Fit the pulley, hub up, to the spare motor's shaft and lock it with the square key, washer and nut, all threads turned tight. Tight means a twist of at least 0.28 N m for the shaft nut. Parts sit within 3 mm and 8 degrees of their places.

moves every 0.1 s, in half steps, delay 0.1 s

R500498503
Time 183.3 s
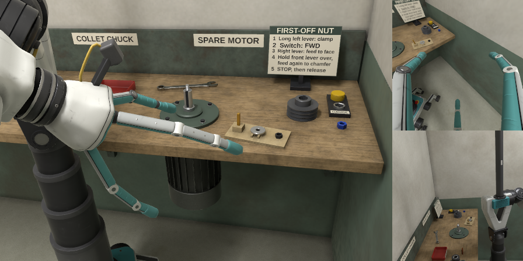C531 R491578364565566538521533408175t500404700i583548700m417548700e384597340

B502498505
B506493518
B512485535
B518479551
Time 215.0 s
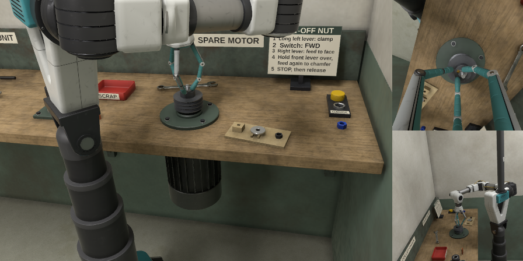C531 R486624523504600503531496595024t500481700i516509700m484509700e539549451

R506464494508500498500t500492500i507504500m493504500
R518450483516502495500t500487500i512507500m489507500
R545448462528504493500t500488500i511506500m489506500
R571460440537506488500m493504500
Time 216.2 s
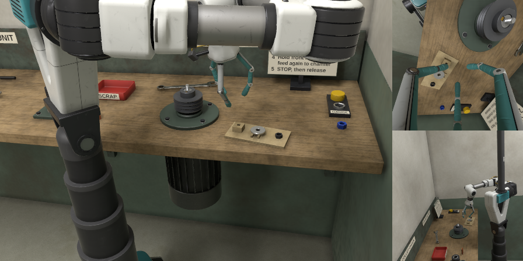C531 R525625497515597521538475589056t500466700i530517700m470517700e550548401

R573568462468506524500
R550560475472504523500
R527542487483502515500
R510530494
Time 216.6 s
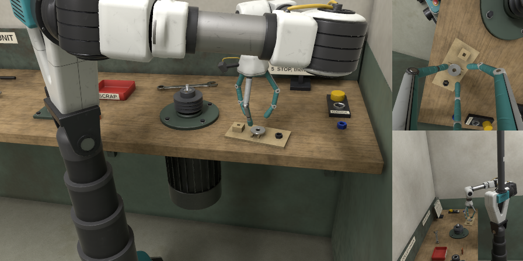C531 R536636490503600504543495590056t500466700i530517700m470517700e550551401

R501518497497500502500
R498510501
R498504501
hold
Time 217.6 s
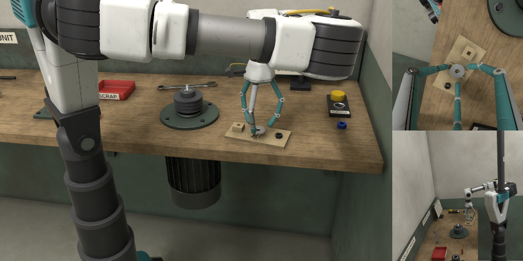C531 R538640489499600500543500590056t500466700i530517700m470517700e549553402

R500520500
R499520498
R497514499
hold
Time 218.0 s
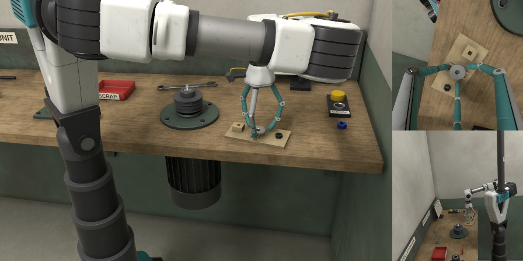C531 R538644489500600500543500590056t500466700i530517700m470517700e549555402

hold
hold
Rt500503500i497498500m503498500
Rt500509500i495497500m508496500
Rt500505500i495497500m505497500
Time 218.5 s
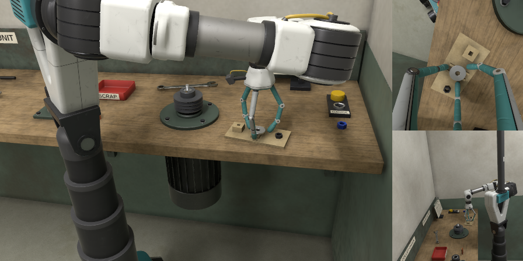C531 R538645488500600500543500590052t500468700i528516700m472516700e549555402

Rt500505500i495497500m505497500
Ri497498499m503498499
Rt500506498i492496497m508495497
Rt500507498i490495497m509495497
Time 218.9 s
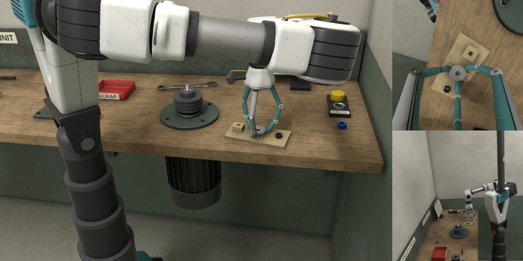C531 R538645488500600500543500590041t500473700i524514700m477513700e549555402

hold
Rt500505499i494497499m506497499
Rt500504499i494497499m506497499
Rt500503500m506497499
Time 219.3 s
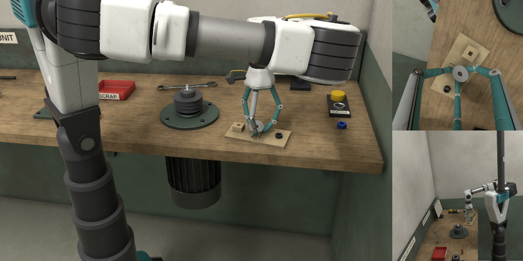C531 R538645489500600500543500590027t500481698i518510698m483509698e549555402

Rt500500501i496499500m504499500
Rt500498501i498501500m502501500
Rt500499500i499500500m501500500
Rt500501499i500500499m500500499
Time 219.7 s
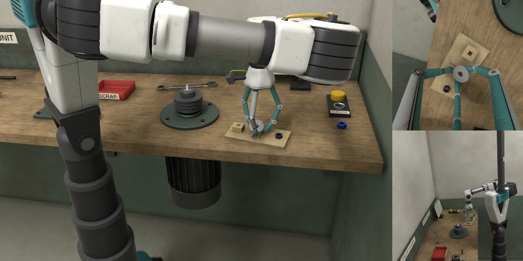C531 R538645488500600500543500590027t500480699i518510699m482509699e549555402

Rt500500499
Rt500499500i501501500m499501500
Rt500498500i502501500m498501500
Rt500497500i503502500m497502500
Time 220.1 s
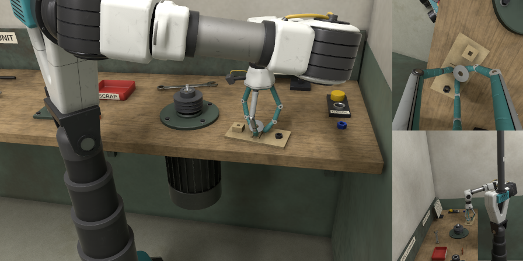C531 R538645488500600500543500590029t500480698i519510698m481509698e549555402

Rt500490501i508505501m492505501
Rt500489501i508505501m491506501
Rt500491501i506504501
hold
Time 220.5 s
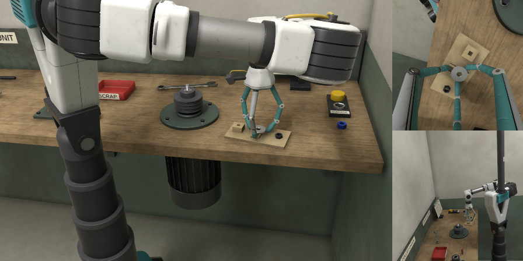C531 R538645488500600500543500590050t500469699i528515699m473515699e549555402

Rm499501500
Ri501501500
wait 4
R498500501
R498500504
R499500505
R500498507t500499500
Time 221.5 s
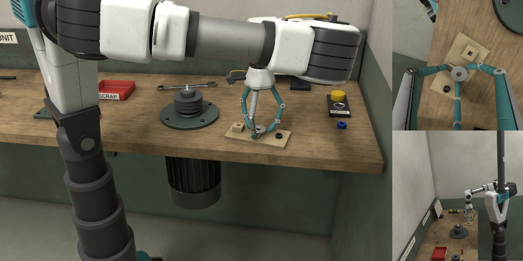C531 R538645489500600500543500590054t500467699i530517699m471516699e549555403

hold
R500498504
hold
hold
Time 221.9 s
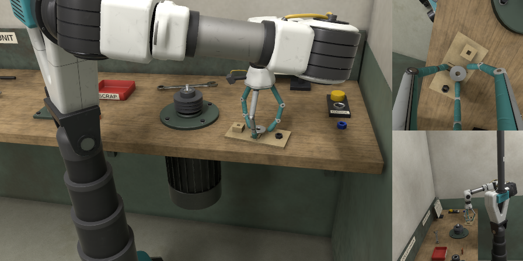C531 R539645489500600500543500590055t500466699i530517699m471516699e549555403

Ri500501500
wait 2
Rt500505500i495497500m504498500
Rt500510500i491495500m509495500
Rt500503500i496497499m504498500
Rt500506499i491495498m509495498
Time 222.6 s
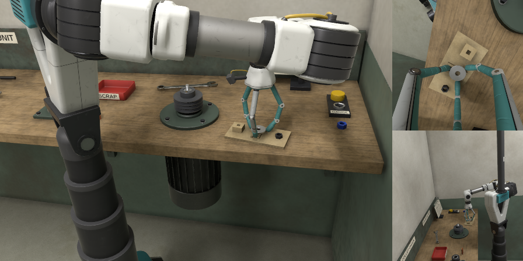C531 R539645490500600500543500590042t500473699i524514699m477513699e549555403

Rt500506499i491495498
Rm508496498
R497498502t500506499i493496499m507496499
Rt500503500i497498500m503498500
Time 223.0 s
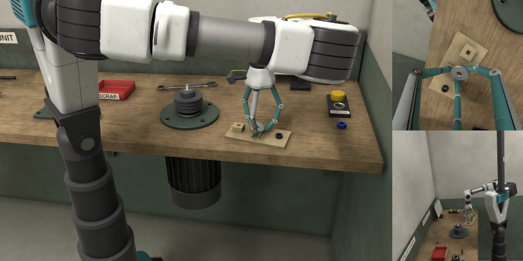C531 R539645490500600500543500590030t500477698i518510698m482510698e549555403

hold
Rt500499500i498500499m503500499
Rm503500500
Ri499500500m502500500
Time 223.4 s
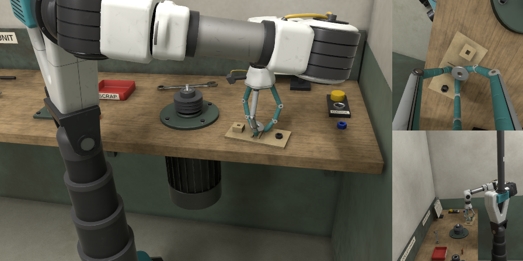C531 R539645490500600500543500590029t500478698i518510698m482510698e549555404

Rm501500500
Rt500497500i502502500m498502500
Rt500492501i507504501m494505501
Rt500490501i510506501m491506501
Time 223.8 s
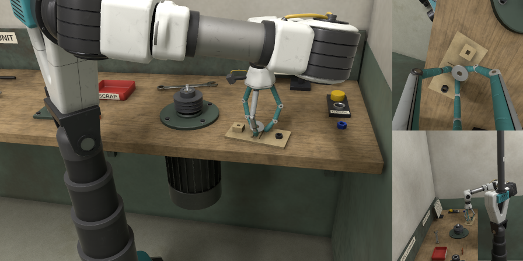C531 R539645490500600500543500590033t500476698i519511699m480511699e549555404

Rt500492501i508505501m492505501
Ri507504500m494503500
Rt500499500m496502500
Ri503502500
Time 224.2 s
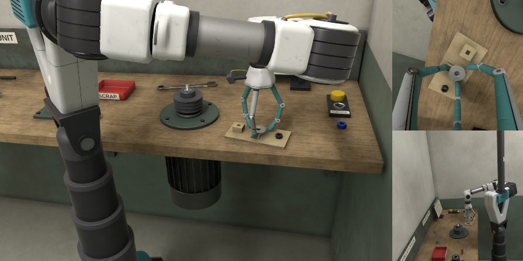C531 R539645490500600500543500590054t500467700i529517699m471517699e549555404

Ri500500501m499500500
Ri499499500
Rm501500500
Ri499499500
Ri499499500m501500500
hold
Ri499499500
hold
Ri498499500
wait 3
R499500498
hold
Ri500500501
hold
hold
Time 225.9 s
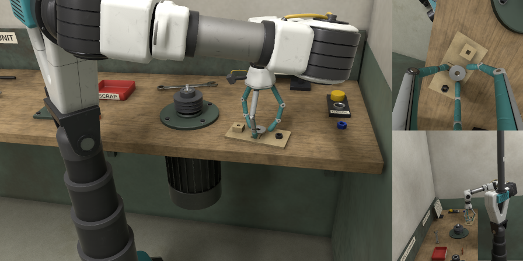C531 R539645490500600500543500590054t500467699i529516700m471517699e549555403

Ri500501500
R497498499
hold
R497496499
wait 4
Rt500503500i498498500m502499500
Rt500505500i496497500m504497500
Rt500505500i496497500
Rt500504500i496498500m504498500
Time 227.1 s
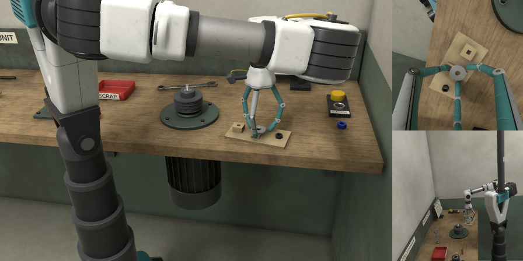C531 R539645489500600500543500590047t500471699i526515700m474515699e549555403

Rt500503499i495497499m504498499
Rt500508498i490494497m509495498
hold
hold
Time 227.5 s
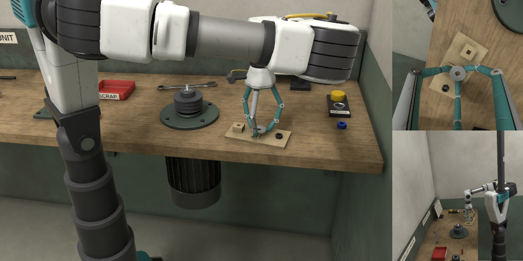C531 R539645489500600500543500590039t500474699i522513699m477513699e549555403

hold
R497496499
R497494499
R497490499
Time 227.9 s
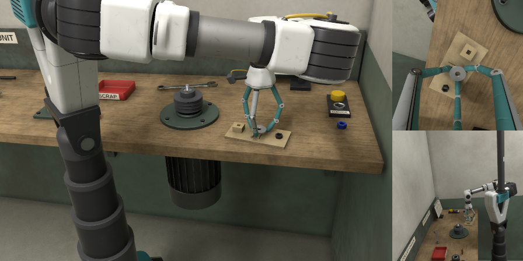C531 R539645489500600500543500590038t500475699i522513699m478513699e549555403

R497486502t500505499i496498499m507495498
R498484501t500501501i499500501m501499500
R498482501t500498501i502501501m499501501
R497484499t500494501i507504502m493504502
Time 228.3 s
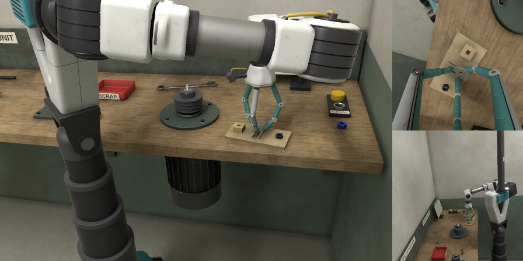C531 R539643489500600500543500590025t500480698i516509698m484509697e549554403

Rt500494501
R496494500
hold
hold
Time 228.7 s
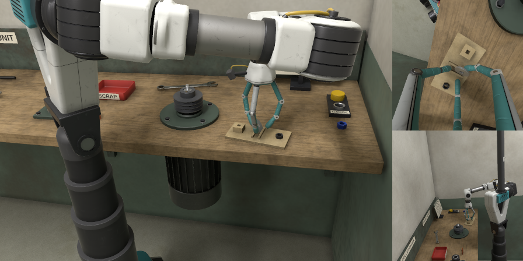C531 R539642489500600500543500590039t500474699i523513699m478513699e549554403

hold
hold
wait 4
Rt500496500i503502500m497502500
Rt500491500i508505500m492505500
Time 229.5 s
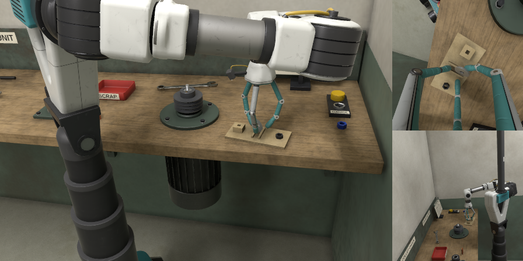C531 R539642489500600500543500590039t500474699i523513699m478513699e549554403

Rt500490500i509505500m491506500
hold
hold
Rm499500500
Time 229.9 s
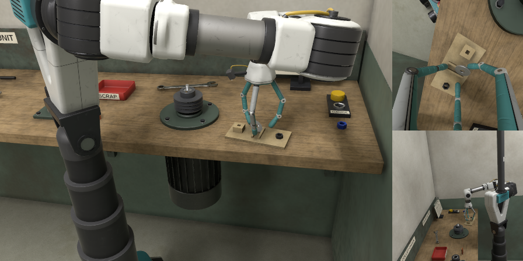C531 R539642489500600500543500590060t500463699i532518700m469519699e549554403

hold
R495498499
R493496500
R490496499
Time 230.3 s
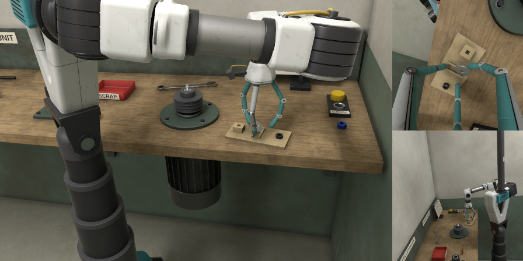C531 R539642489500600500543500590061t500463699i532519699m468519699e549554403

R490496499
R490496499
R491498501
R491498501
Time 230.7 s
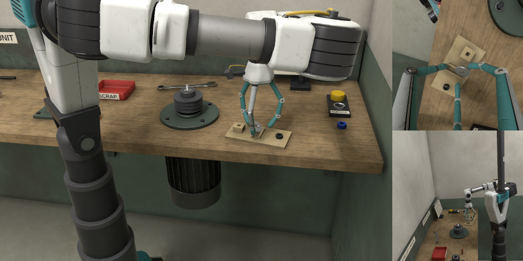C531 R537642489500600500543500590061t500463699i532519699m468519699e549554403

R489496502
R488496500
hold
R493498500
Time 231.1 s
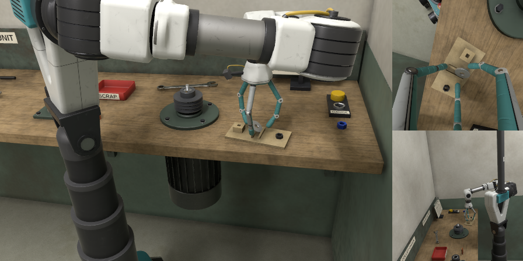C531 R536641489500600500543500590061t500463699i532519699m468519699e549554403

hold
R496498500
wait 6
R496492500499500503500
R494488501500500507500
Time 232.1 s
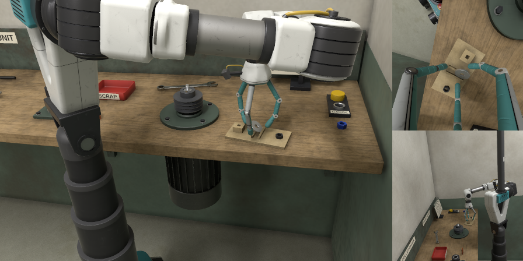C531 R536641489500600500543500590061t500463699i532519699m468519699e549554403

R491484505499500519500
R488484507498500532500
R487486510496500541500
R485488511496500544500
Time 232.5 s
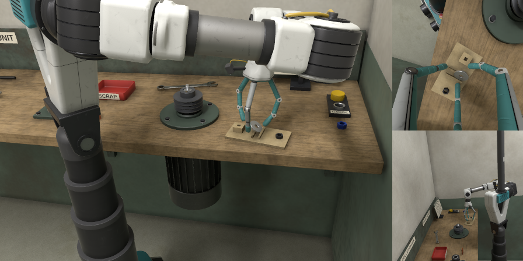C531 R534639489488599499543506590061t500463699i532519699m468519699e549554403

R485494511499500533500
R485500506499500522500
R489502504
R490506503
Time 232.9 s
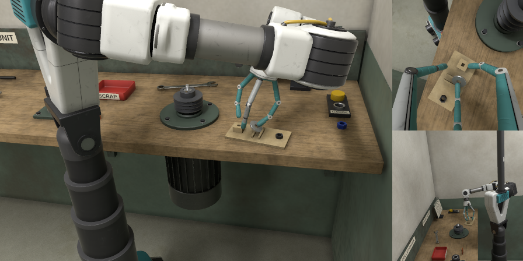C531 R530638491470595497541515590061t500463699i532519699m468519699e548558404

R491508505
R490508503
R492504502
R492502502
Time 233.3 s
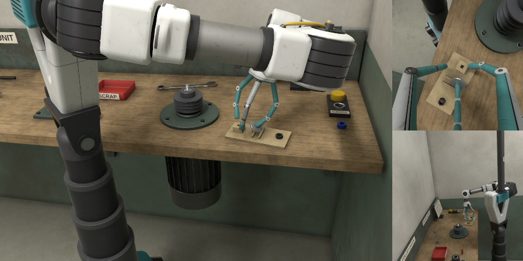C531 R529640491469595497541516590061t500463699i532519699m468519699e548559405

R492502502
R490502503
R490502503
R490502503
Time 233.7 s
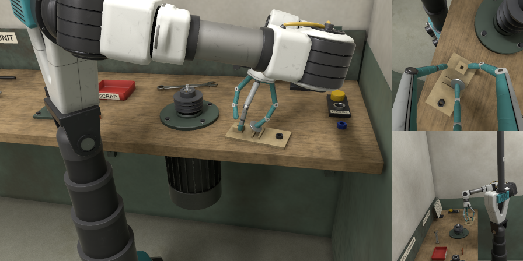C531 R529640492469595497541516590062t500463699i532519699m467518699e548559405

Rm501502501
R495502503
R500502500m502502501
R503500498
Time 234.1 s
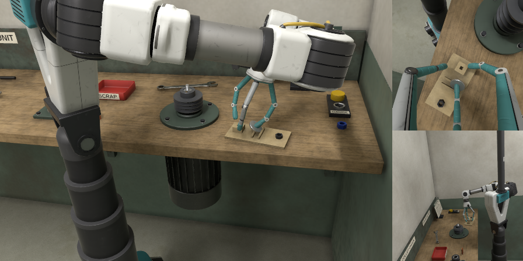C531 R528640492470595498541515590062t500463699i532519699m466517699e548559406

R504500495m502503501
R506500494
R506500494m500503501
R509500495m498503501
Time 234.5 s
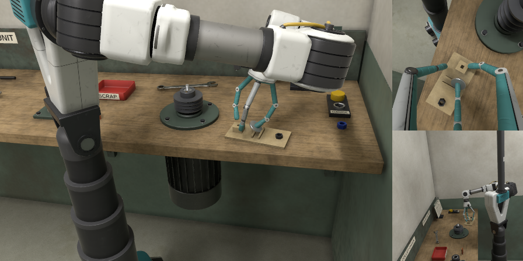C531 R529640491469595497541516590060t500463699i532519699m471518699e548559405

R509498495
R509498495m494503501
R507498496m493503501
R503496498m492502501
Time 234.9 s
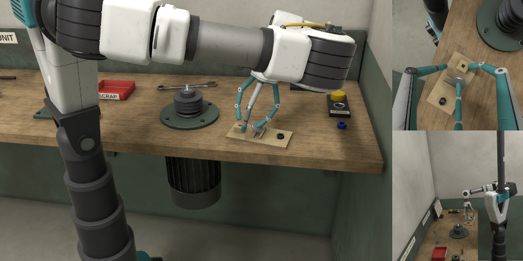C531 R531640490469595497541516590059t500463699i532519699m472519699e548559404

R502488499m492502501
R500478500501500497500m492501501
R503474501500500493500m493501500
R505478501502500483500m497499500
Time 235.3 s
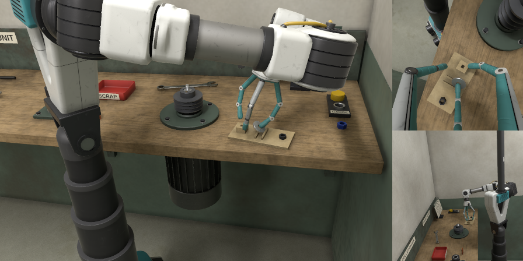C531 R532638490470595498541515590064t500463699i532519699m465521700e548559404

R514490504502500471500m503499499
R521500504503500461500m504498499
R524504505504500459500m504499500
R523506503504500463500m502499500
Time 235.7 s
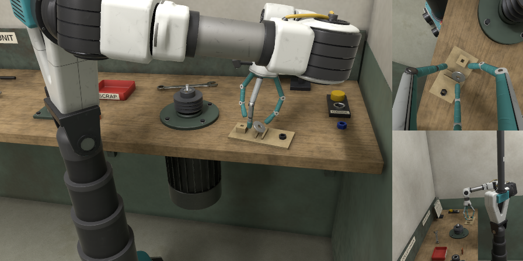C531 R536637491486599499543507590063t500463699i532519699m466519699e549555403

R515502503503500473500
hold
R501498502500500496500
hold
